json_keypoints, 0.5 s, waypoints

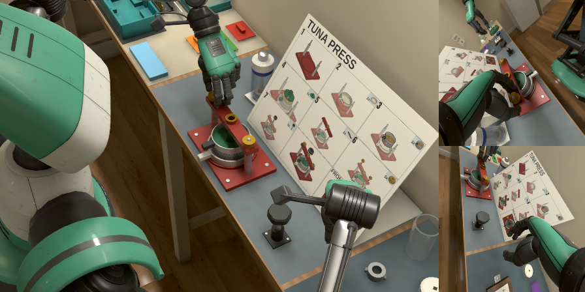R 465 -218 169, 0 -1 -100, 64 76 -1, 34, tips 15 22 124, 23 71 126, 6 71 125, -10 40 66, -21 39 60. L 464 228 120, 1 -1 -100, 0 100 -1, 40, tips 15 -19 124, 24 -74 125, 6 -74 125, -10 -40 66, -21 -39 59. Base. Camera 20 -672 1041, 30 60 -74, 89 -46 -1
{"right": {"points": [465.3, -217.4, 289.5, 447.4, -238.9, 169.7, 482.1, -197.7, 169.2], "thumb": [15.0, 22.2, 124.2], "index": [23.3, 70.9, 125.7], "middle": [6.0, 71.2, 125.3], "ring": [-9.7, 40.0, 65.8], "little": [-21.5, 39.0, 59.7]}, "left": {"points": [462.5, 229.0, 240.4, 463.6, 258.4, 120.3, 463.6, 198.4, 120.6], "thumb": [15.3, -18.9, 124.2], "index": [24.1, -73.9, 125.4], "middle": [6.2, -74.1, 125.5], "ring": [-10.0, -40.2, 65.7], "little": [-21.0, -39.2, 59.3]}, "base": [0.0, 0.0, 0.000]}

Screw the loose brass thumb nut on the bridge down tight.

{"right": {"points": [465.5, -217.5, 289.5, 447.7, -239.0, 169.8, 482.3, -197.9, 169.3], "thumb": [15.2, 21.6, 123.7], "middle": [6.0, 71.3, 124.7], "ring": [-9.8, 40.8, 65.1], "little": [-20.7, 39.2, 59.2]}, "left": {"points": [460.1, 230.2, 242.1, 461.1, 251.9, 122.1, 461.2, 207.8, 122.2], "thumb": [15.3, -27.8, 123.2], "index": [23.6, -69.1, 124.4], "middle": [6.3, -68.9, 124.5], "ring": [-10.1, -40.3, 64.9], "little": [-20.7, -39.2, 59.4]}, "base": [0.1, 0.0, 0.000]}
